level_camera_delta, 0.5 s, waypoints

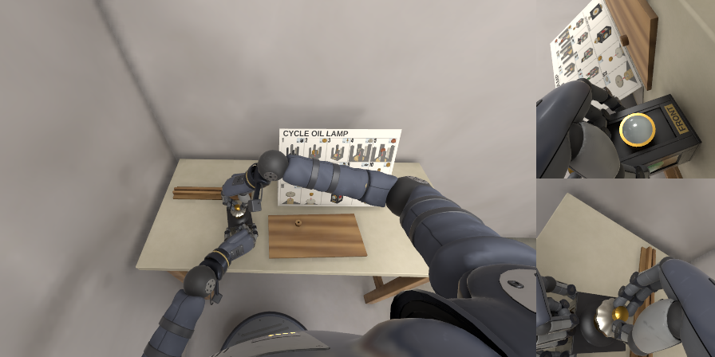R -94 550 335, 0 100 0, -98 0 22, 10, tips 14 35 123, 23 61 125, 6 59 124, -10 41 57, -21 40 52. L -90 635 300, -17 45 88, -98 0 -19, 44, tips 15 -7 124, 15 -88 126, 6 -45 63, -10 -43 56, -22 -41 51. Camera 709, 0 78 63, 100 0 0

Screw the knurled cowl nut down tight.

R498499499500624500490t504517494i498491497m500494498r499501499l500501499 L500501500500500500485t503479498i502522499m500500500r500500500l500500500
